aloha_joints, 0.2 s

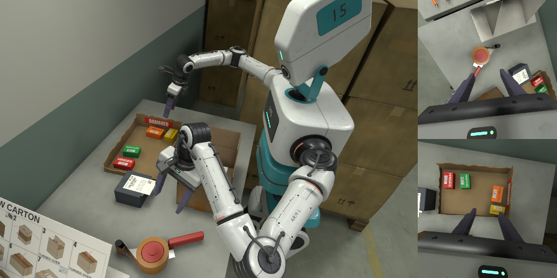R joints 91 54 -87 99 79 -85 -123, 541 -295 219, 25 -5 -97, -21 -98 0, 65. L joints 74 57 -54 119 81 -107 -64, 445 269 278, 24 0 -97, 85 -49 21, 75. Torso joints 398. Base. Camera 366 755 911, -2 -78 -62, -99 -5 10
[1.298, 1.002, -0.936, 2.069, 1.419, -1.863, -1.122, 0.59, 1.594, 0.938, -1.521, 1.723, 1.376, -1.492, -2.142, 0.51, 0.398, 0.000, 0.000, 0.000]

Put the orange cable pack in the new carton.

[1.298, 1.001, -0.936, 2.068, 1.419, -1.864, -1.123, 0.59, 1.517, 0.917, -1.539, 1.561, 1.293, -1.358, -2.250, 0.51, 0.398, 0.000, 0.000, 0.000]
